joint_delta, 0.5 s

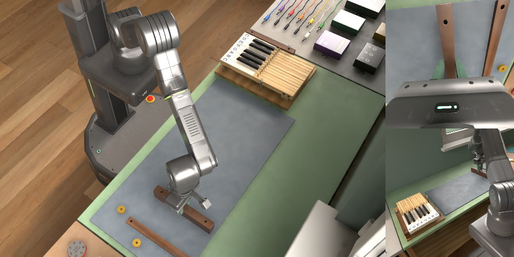R joints 29 60 60 0 60 -29, 581 -369 59, 0 0 -100, 0 -100 0, 26. Torso joints 405. Base. Camera 918 -766 1258, -33 45 -83, 81 59 -1

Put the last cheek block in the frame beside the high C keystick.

R492428500500570508475 B500500500
